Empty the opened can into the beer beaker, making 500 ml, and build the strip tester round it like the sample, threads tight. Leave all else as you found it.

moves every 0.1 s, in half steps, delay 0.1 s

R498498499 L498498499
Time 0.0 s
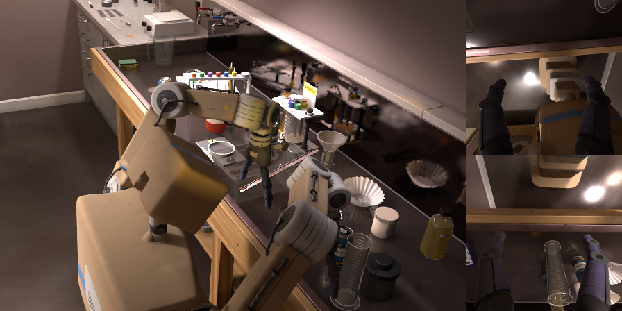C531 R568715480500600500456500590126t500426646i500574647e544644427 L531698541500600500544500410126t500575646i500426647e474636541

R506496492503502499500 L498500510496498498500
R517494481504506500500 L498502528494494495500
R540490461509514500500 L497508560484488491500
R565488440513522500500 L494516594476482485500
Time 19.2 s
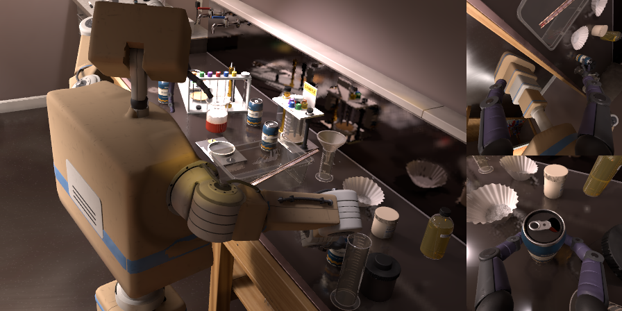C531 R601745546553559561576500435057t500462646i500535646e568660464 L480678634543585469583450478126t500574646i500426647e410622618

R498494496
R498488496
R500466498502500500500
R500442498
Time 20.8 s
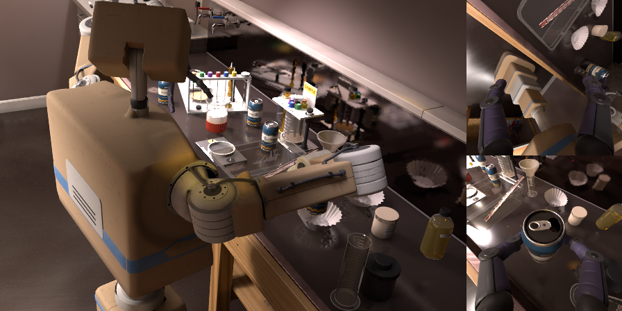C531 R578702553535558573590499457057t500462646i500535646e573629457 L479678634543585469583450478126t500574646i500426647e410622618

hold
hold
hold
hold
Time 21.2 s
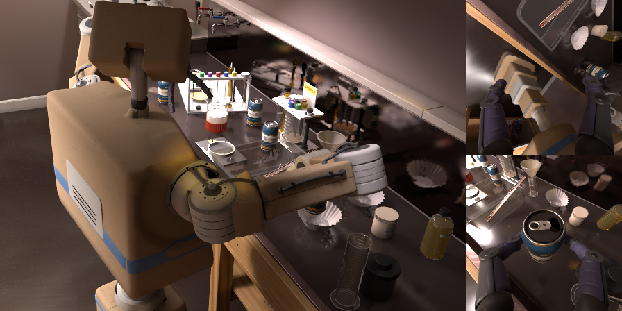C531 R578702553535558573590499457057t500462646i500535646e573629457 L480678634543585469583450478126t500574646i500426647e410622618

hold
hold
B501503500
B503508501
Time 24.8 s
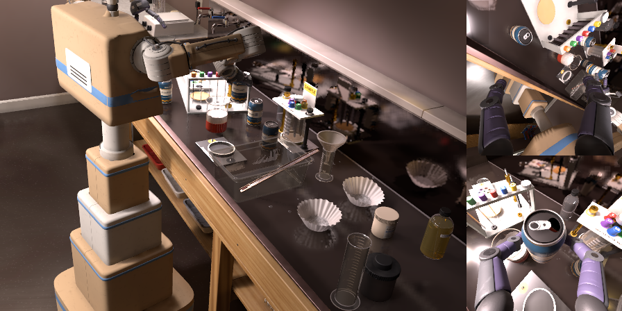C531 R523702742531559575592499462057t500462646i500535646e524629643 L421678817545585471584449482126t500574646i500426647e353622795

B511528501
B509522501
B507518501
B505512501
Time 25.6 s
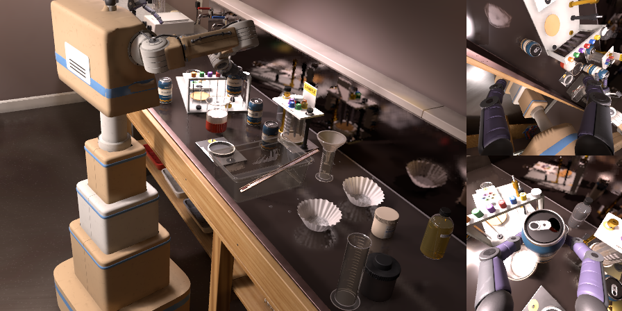C531 R518702756531558575593499462057t500462646i500535646e519629660 L416678831545585472585450482126t500574646i500426647e347622811

hold
hold
hold
hold
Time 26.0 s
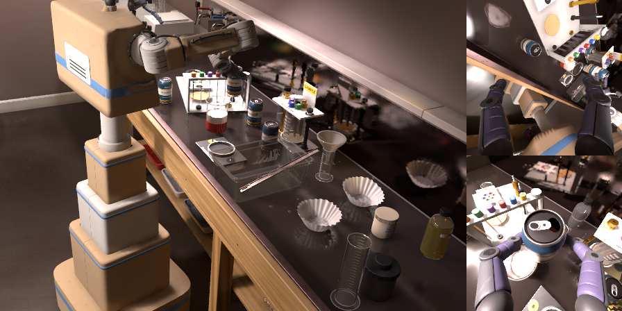C531 R518702756531559575593499462057t500462646i500535646e519629660 L416678831545585472585450482126t500574646i500426647e347622811

hold
R486494496500496500500
R468494498500494502500
R440496505500490502500
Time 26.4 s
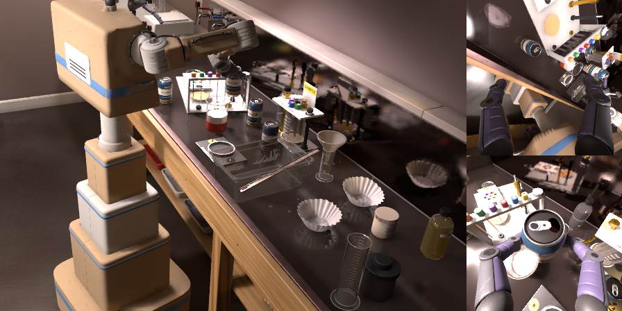C531 R517702756529559575593499464057t500462646i500535646e519629660 L416678831545585472585450482126t500574646i500426647e347622811

R418500511500486500500
R402504515500482500500
R400506515502482502500
R408510513502484508500
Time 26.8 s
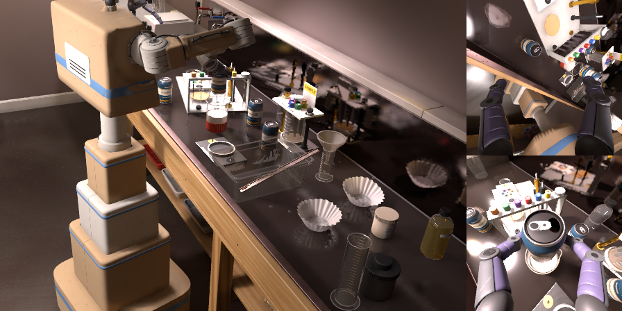C531 R499703759521559578597500474057t500462646i500535646e516629666 L416678831545585472585450482126t500574646i500426647e347622811

R426514509504488516500
R458516503506492526500
R486518496507496536500
R504518494509498540500
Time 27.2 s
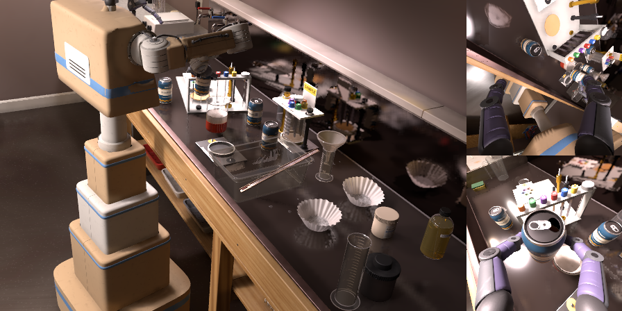C531 R485707762505558581597518482057t500462646i500535646e516636667 L416678831545585472585450482126t500574646i500426647e347622811

R506518494509500540500
R504516496509500540500
R502512498509500536500
R504508496506500526500
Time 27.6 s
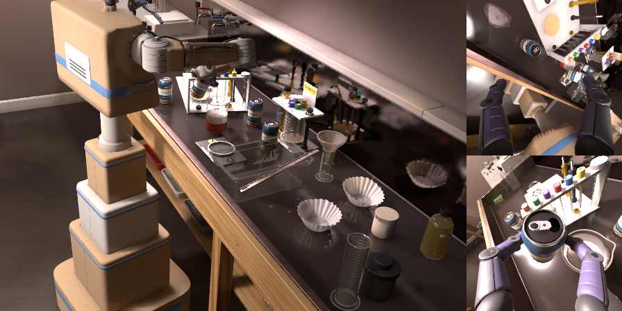C531 R486711762489553584587546483057t500462646i500535646e520646660 L416678831545585472585450482126t500574646i500426647e347622811

R504504494504500516500
R502500496502500508500
R500498496
hold
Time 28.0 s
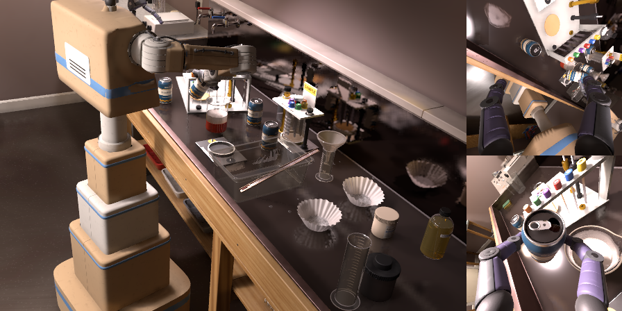C531 R487712762485550585584552484057t500462646i500535646e520649658 L416678831545585472585450482126t500574646i500426647e347622811

hold
hold
hold
hold
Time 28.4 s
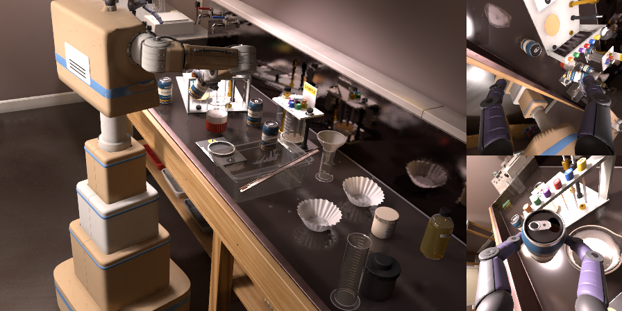C531 R486712762485550585584552484057t500462646i500535646e520649658 L416678831545585472585450482126t500574646i500426647e347622811

hold
hold
hold
hold
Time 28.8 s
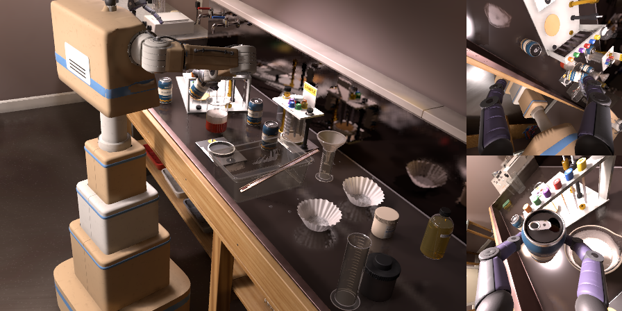C531 R486712762485550585584552484057t500462646i500535646e520649658 L416678831545585472585450482126t500574646i500426647e347622811

hold
hold
R502498494502500506500
R504500494502500512500
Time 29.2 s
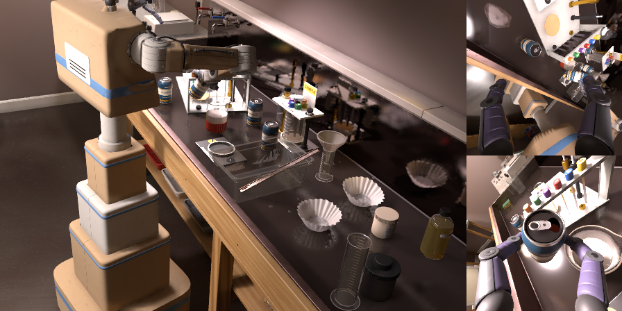C531 R486712762485550585584552484057t500462646i500535646e520649658 L416678831545585472585450482126t500574646i500426647e347622811

R506500494502500512500
R504500494502500514500
R506506492504500522500
R508510494506500528500
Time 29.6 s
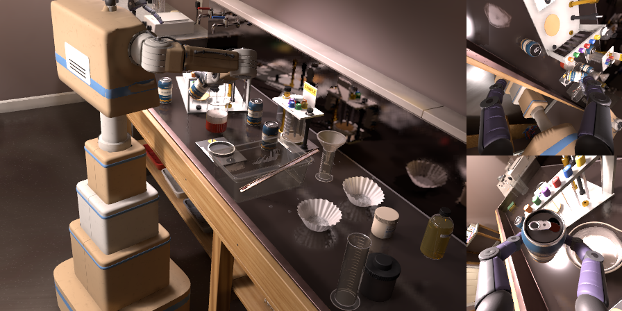C531 R487713761480547586578561485057t500462646i500535646e521651655 L416678831545585472585450482126t500574646i500426647e347622811

R510512494506500532500
R512512496506500532500
R512508494506500530500
R510504494506500528500
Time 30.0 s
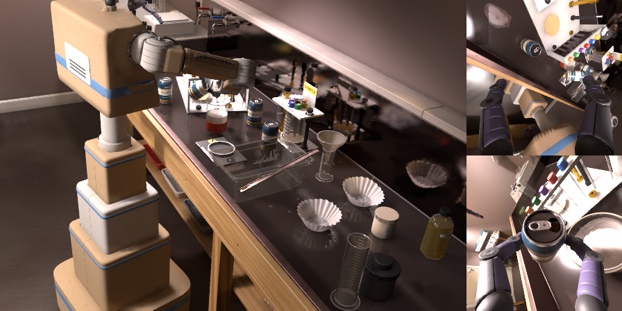C531 R489716761470538588562577488057t500462646i500535646e520658652 L416678831545585472585450482126t500574646i500426647e347622811

R508500494506500526500
R506498496504500522500
R504496496504500520500
R502494496504500518500
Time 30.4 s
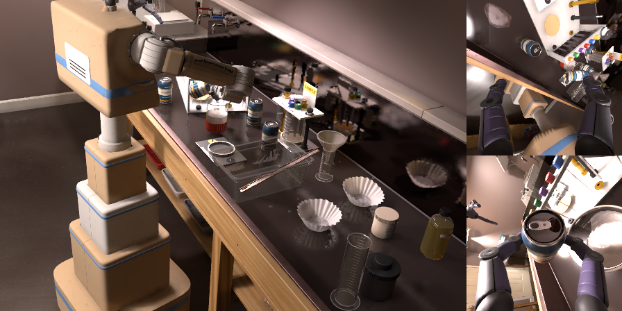C531 R491716760464529589547588491057t500462646i500535646e519664650 L416678831545585472585450482126t500574646i500426647e347622811

R502496496504500516500
R502494496502500512500
R500494496502500512500
R500494496502500512500
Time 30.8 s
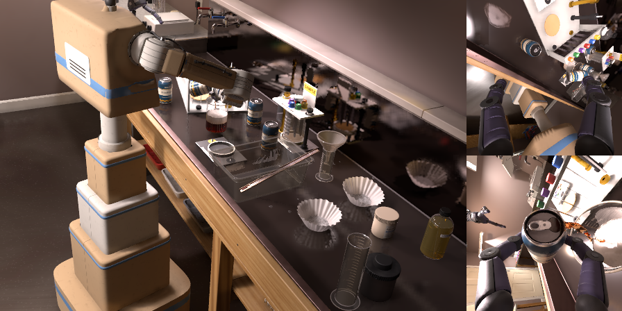C531 R491716760461523589538592493057t500462646i500535646e518668649 L416678831545585472585450482126t500574646i500426647e347622811

R500494496502500512500
R500492498504500512500
R502494498504500514500
R500496496502500512500
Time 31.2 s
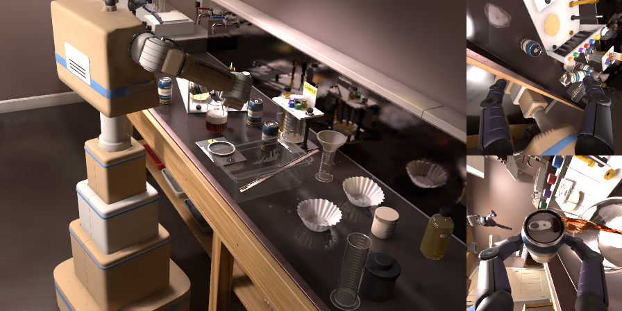C531 R492715760459518590529595495057t500462646i500535646e517670649 L416678831545585472585450482126t500574646i500426647e347622811

R502494496502500512500
R502492496502500512500
R500494496502500512500
R502494496504502512500
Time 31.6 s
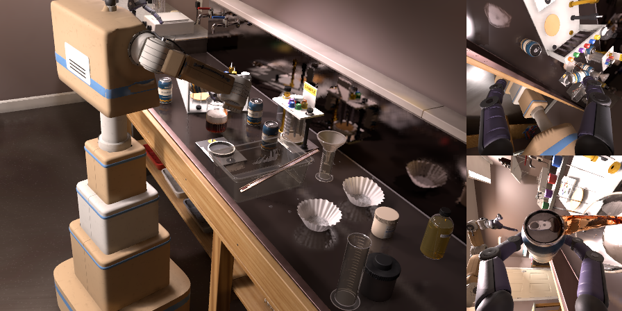C531 R492715760458513590521598496057t500462646i500535646e516673648 L416678831545585472585450482126t500574646i500426647e347622811

R500492496504500512500
R502494496502500512500
R502494496502500512500
R502494496502500514500
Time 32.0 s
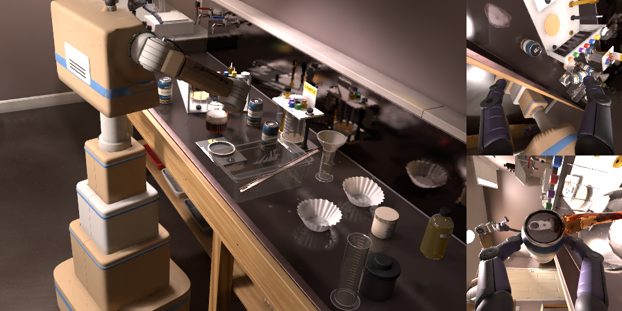C531 R492714760457508590512599497057t500462646i500535646e515675648 L416678831545585472585450482126t500574646i500426647e347622811

R502494496502500514500
R502494496502500512500
R502494496504500512500
R502494496504500512500
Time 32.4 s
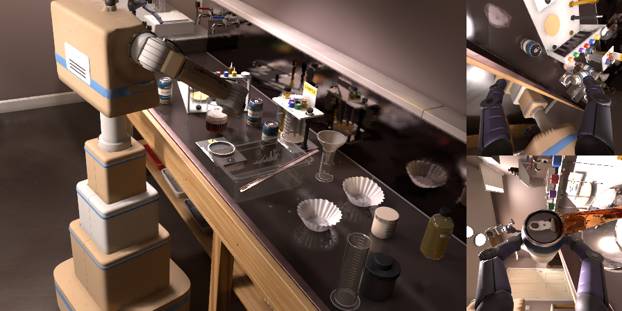C531 R493713760456502590503600499057t500462646i500535646e513678648 L416678831545585472585450482126t500574646i500426647e347622811

R502494496502500512500
R502494496502500512500
R502496496502500512500
R502496496502500512500
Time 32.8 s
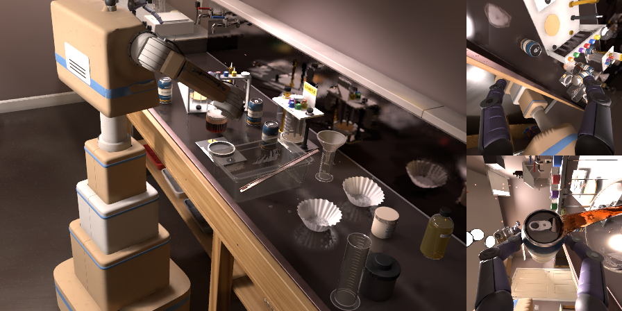C531 R493712760456497590494600501057t500462646i500535646e511681648 L416678831545585472585450482126t500574646i500426647e347622811

R504496496502502512500
R504496496502502512500
R504496496504500516500
R504496496504500518500
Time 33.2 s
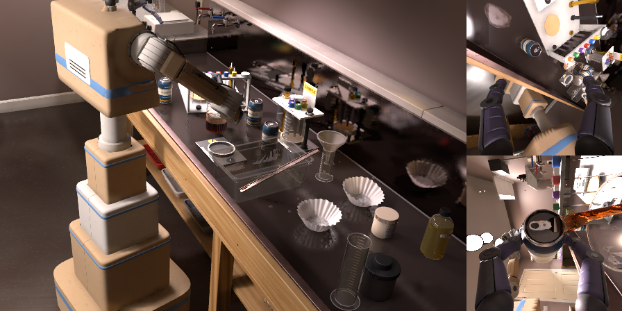C531 R495712759457490590483598503057t500462646i500535646e508685649 L416678831545585472585450482126t500574646i500426647e347622811

R504496496504500518500
R504496496504500518500
R506496496504500518500
R506498496504500518500
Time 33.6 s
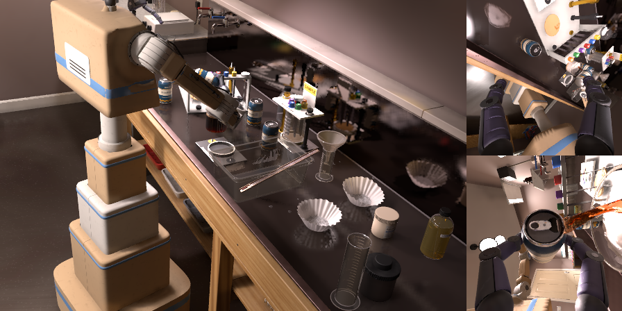C531 R495712759459483590472596505057t500462646i500535646e505688650 L416678831545585472585450482126t500574646i500426647e347622811

R506498496504500520500
R506496496504500520500
R504496494504500518500
R506498494504500518500
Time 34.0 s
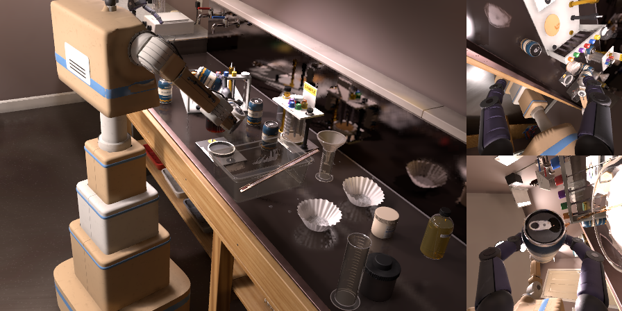C531 R497712759462475589458591508057t500462646i500535646e501692652 L416678831545585472585450482126t500574646i500426647e347622811

R506498496502502518500
R506498496502502518500
R502496496502500512500
hold
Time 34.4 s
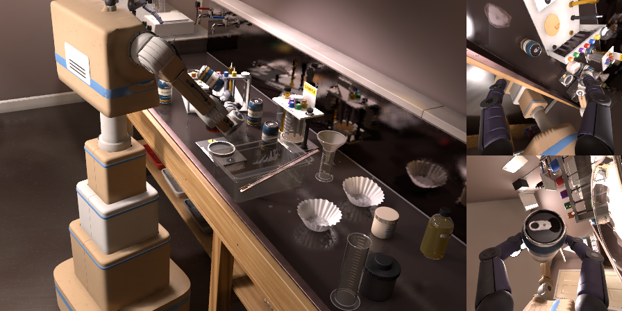C531 R499712759466469589447584510057t500462646i500535646e497695653 L416678831545585472585450482126t500574646i500426647e347622811

hold
hold
hold
hold
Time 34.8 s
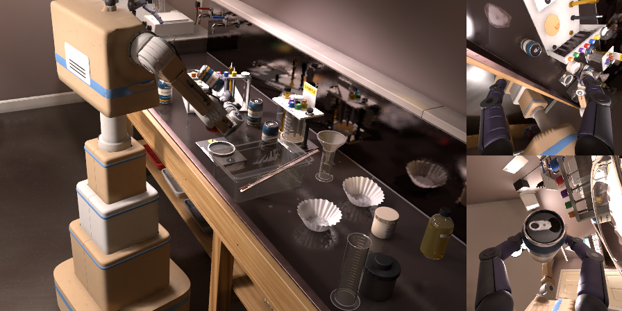C531 R499712759466468588446584510057t500462646i500535646e496696653 L416678831545585472585450482126t500574646i500426647e347622811

hold
R500496496
hold
hold
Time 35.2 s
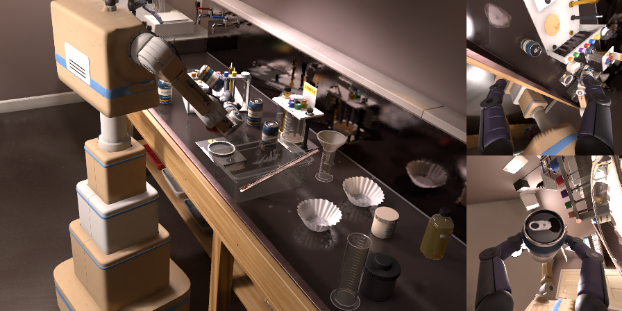C531 R499712759466468588446584510057t500462646i500535646e496696653 L416678831545585472585450482126t500574646i500426647e347622811

hold
hold
hold
hold
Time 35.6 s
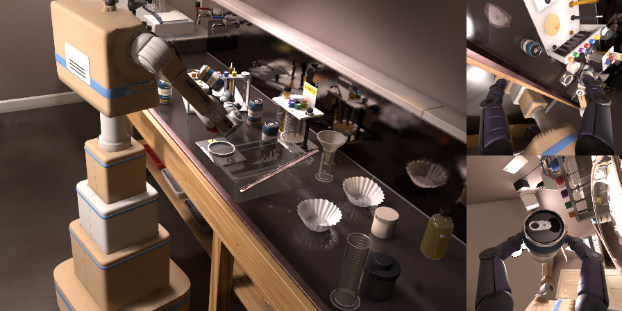C531 R499712759466468588447584510057t500462646i500535646e496696653 L416678831545585472585450482126t500574646i500426647e347622811

hold
hold
hold
hold
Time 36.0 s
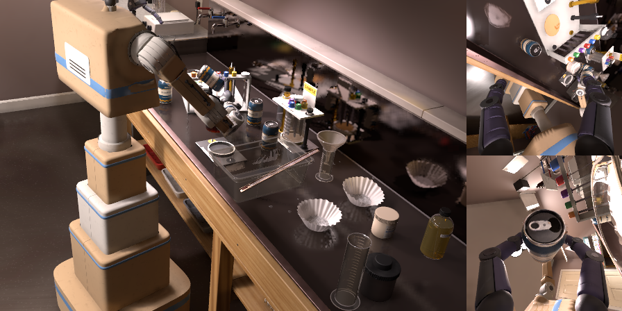C531 R499712759466468588447584510057t500462646i500535646e496696653 L416678831545585472585450482126t500574646i500426647e347622811

hold
hold
hold
hold
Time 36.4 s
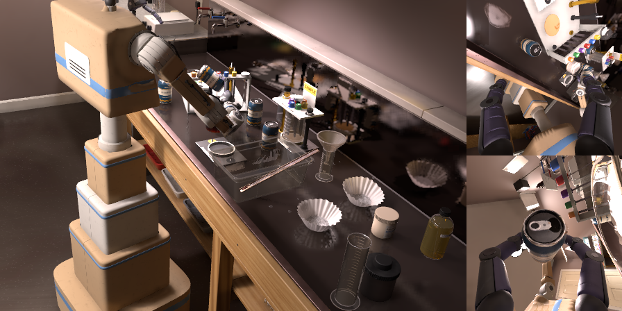C531 R499712759466468588447584510057t500462646i500535646e496696653 L416678831545585472585450482126t500574646i500426647e347622811

hold
hold
hold
hold
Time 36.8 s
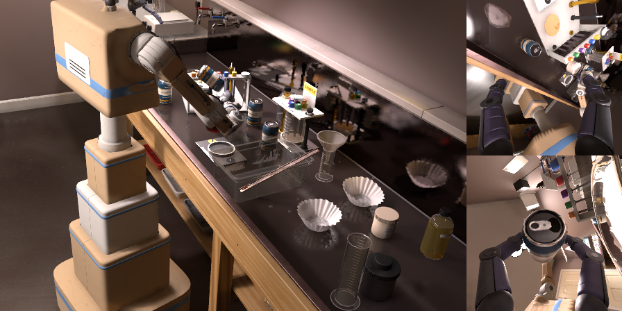C531 R499712759466468588447584510057t500462646i500535646e496696653 L416678831545585472585450482126t500574646i500426647e347622811

hold
hold
hold
hold
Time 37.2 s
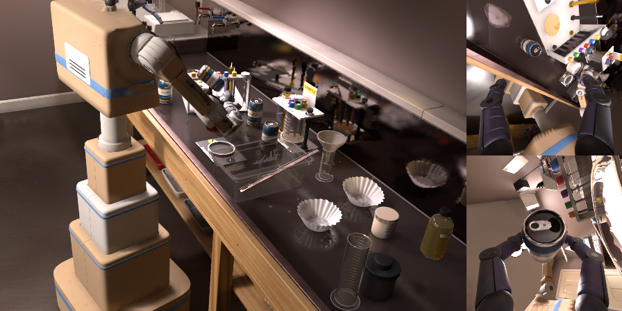C531 R499712759466468588447584510057t500462646i500535646e496696653 L416678831545585472585450482126t500574646i500426647e347622811

hold
hold
hold
hold
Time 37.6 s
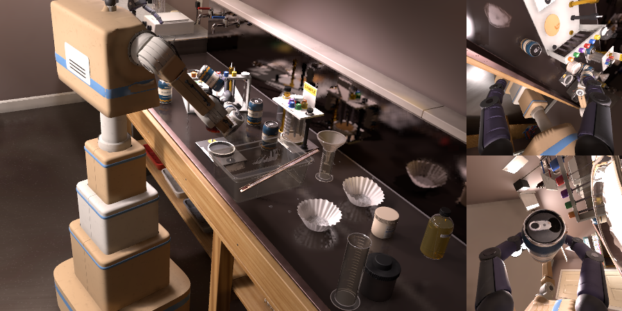C531 R499712759466468588447584510057t500462646i500535646e496696653 L416678831545585472585450482126t500574646i500426647e347622811

hold
hold
hold
hold
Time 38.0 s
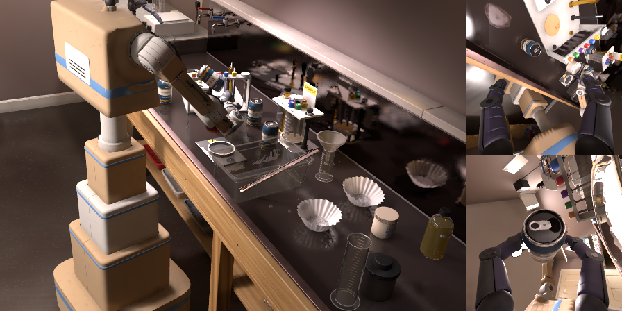C531 R499712759466468588446584510057t500462646i500535646e496696653 L416678831545585472585450482126t500574646i500426647e347622811

hold
hold
hold
hold
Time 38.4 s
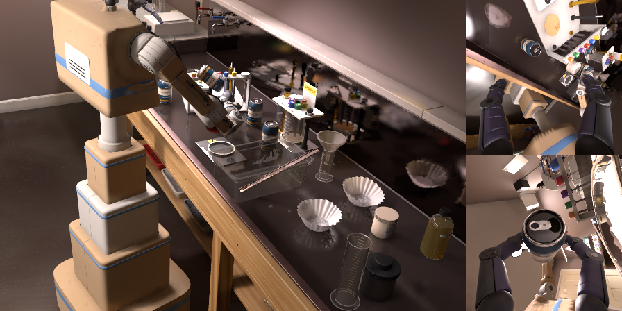C531 R499712759466468588447584510057t500462646i500535646e496696653 L416678831545585472585450482126t500574646i500426647e347622811

hold
hold
hold
hold
